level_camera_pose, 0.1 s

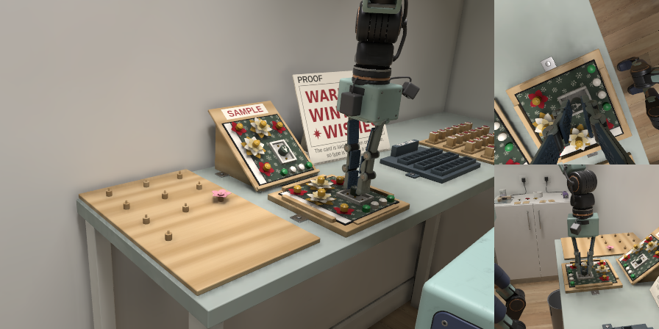R 216 312 812, 0 100 0, 53 0 -85, 19. Base. Camera 363, 1 34 94, 100 -4 0
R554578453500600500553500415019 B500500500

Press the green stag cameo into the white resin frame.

R554579453500600500553500415009
